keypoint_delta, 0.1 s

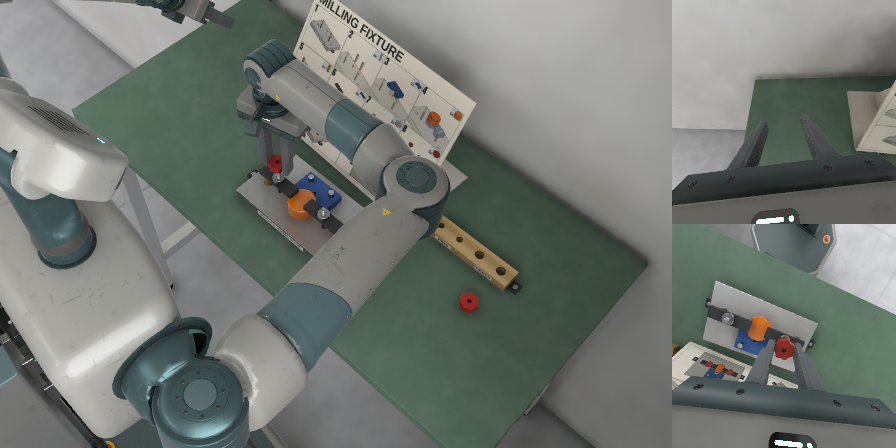R -94 1153 883, 0 100 0, -87 0 50, 34. L -243 1121 1258, 36 77 53, 82 0 -57, 60. Camera 2124, 1 84 54, 100 -2 0

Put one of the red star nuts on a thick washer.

R500504500491501505508501495 L500500500
